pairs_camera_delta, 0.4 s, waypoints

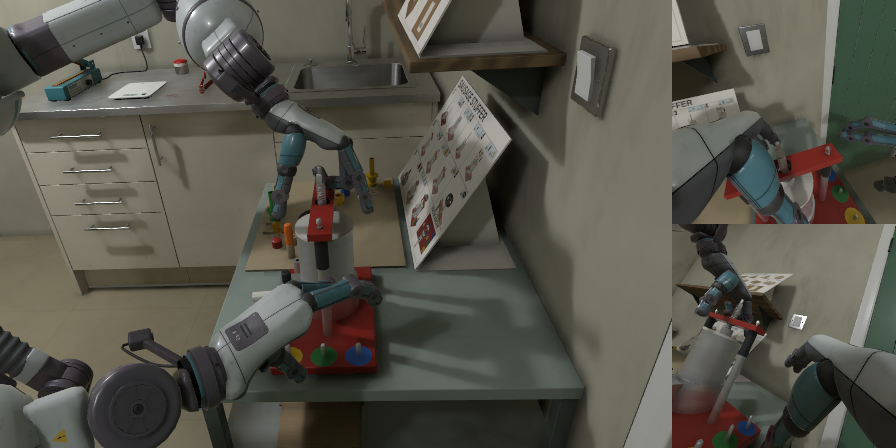R -9 141 641, 59 30 75, 60 -78 -16, 119, tips 21 -14 152, 30 130 154, 6 130 154. L -20 -29 766, 6 99 14, -100 6 3, 81, tips 22 11 152, 22 -126 153, 9 -54 93. Base. Camera 1419, -6 -86 -51

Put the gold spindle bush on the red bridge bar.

R: position x=+0 y=+0 z=+0 thumb thumb_x=+0 thumb_y=+0 thumb_z=+0 index index_x=+0 index_y=+0 index_z=+0 middle middle_x=+0 middle_y=+0 middle_z=+0 | L: position x=+1 y=-5 z=+3 rotation rx=+0.1 ry=+0.9 rz=+0.5 grip=+5 thumb thumb_x=-1 thumb_y=+3 thumb_z=+0 index index_x=+0 index_y=-2 index_z=+0 middle middle_x=+0 middle_y=+0 middle_z=+0 | base forward=+0 left=+0 turn_left=+0.0
